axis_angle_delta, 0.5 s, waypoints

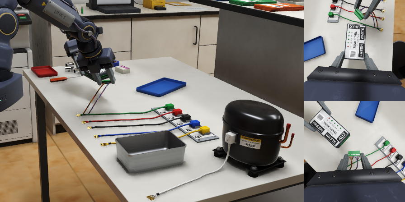R 384 348 113, 7 53 -85, 96 21 21, 38. L 259 450 109, 54 -15 -83, -54 -81 -21, 60. Camera 1101 -856 535, -39 86 -33, 91 42 3

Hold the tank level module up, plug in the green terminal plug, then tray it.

right position: 0.9 -4.9 2.1; rotation: 0.04 -0.27 0.96 20.2; gripper: 0.1
left position: 4.4 -4.1 1.9; rotation: 0.29 -0.12 -0.95 17.1; gripper: 5.0
